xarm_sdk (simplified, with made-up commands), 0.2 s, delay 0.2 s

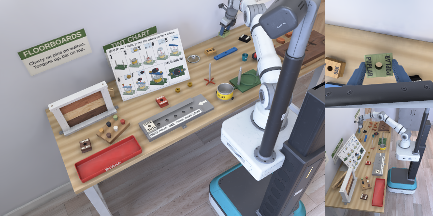R 770 -290 82, 26 7 -96, 26 -97 0, 57. Base. Camera -484 748 1119, 63 -26 -73, -48 -87 -10
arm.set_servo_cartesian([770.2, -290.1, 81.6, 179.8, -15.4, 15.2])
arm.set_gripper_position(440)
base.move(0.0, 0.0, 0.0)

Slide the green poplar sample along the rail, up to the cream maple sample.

arm.set_servo_cartesian([709.0, -219.7, 118.9, 179.6, -14.9, -0.7])
arm.set_gripper_position(363)
base.move(-0.1, 0.0, 0.0)
